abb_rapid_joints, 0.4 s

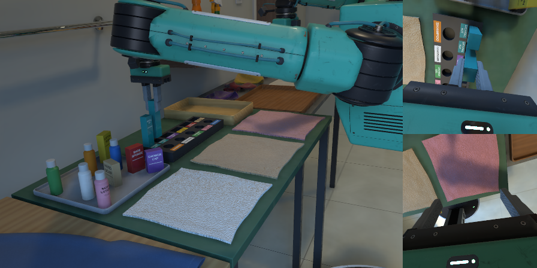R joints 114 60 -92 126 -69 98 -113, 431 -256 989, 0 0 -100, 0 -100 0, 110. L joints 104 28 -104 82 103 -84 148, 671 148 890, 0 1 -100, 99 10 0, 21. Torso joints 493. Base. Camera -68 942 1173, 55 -77 -33, -82 -57 -6
T_ROB_R: MoveAbsJ [114.2,59.9,-92.2,126.1,-69.1,97.8,-112.6], vmax, fine, tool0;
T_ROB_R: g_MoveTo 110.0;
T_ROB_L: MoveAbsJ [103.7,28.5,-104.2,82.2,102.6,-84.4,147.5], vmax, fine, tool0;
T_ROB_L: g_MoveTo 21.4;
Set_torso [492.6];
Set_base [0.0,0.0,0.0];

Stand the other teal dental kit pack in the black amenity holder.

T_ROB_L: MoveAbsJ [103.5,28.5,-104.2,82.1,102.4,-84.3,147.6], vmax, fine, tool0;
T_ROB_L: g_MoveTo 17.5;
Set_base [0.1,-0.2,0.0];
